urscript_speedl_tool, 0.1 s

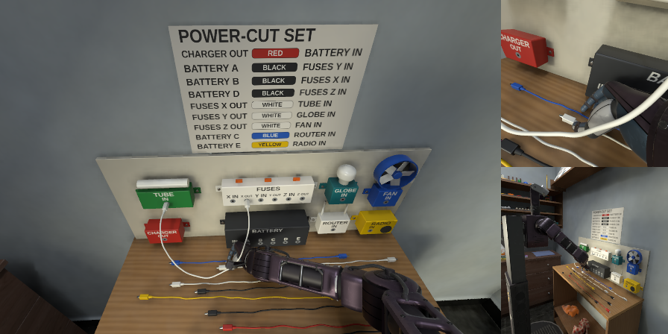R -67 679 387, -50 87 -3, -5 0 100, 12, tips 13 22 104, 13 57 106, 5 37 62, -9 34 55, -18 33 50. Base. Head -8 38. Camera 1518, 0 61 79, 100 0 0

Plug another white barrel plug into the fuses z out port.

speedl(in_tool([0.006, 0.004, 0.063, 0.00, 0.00, 0.00]), a=5)
rq_move(217)
set_thumb([0.000, 0.000, 0.000])
set_index([0.000, 0.000, 0.000])
set_middle([0.000, 0.000, 0.000])
set_ring([0.000, 0.000, 0.000])
set_little([0.000, 0.000, 0.000])
set_base([0.000, 0.000, 0.00])
set_head([0.00, 0.00])
